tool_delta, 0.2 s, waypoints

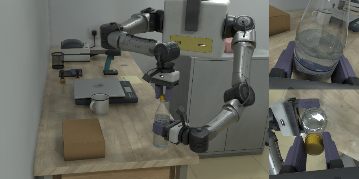R 129 489 1250, 0 100 0, -82 0 58, 30. L 125 615 1253, -77 0 64, 64 1 77, 56. Base. Camera 707, 1 35 94, 100 -3 0

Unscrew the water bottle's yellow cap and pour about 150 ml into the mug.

R499500498500499442493 L500499500500500499497
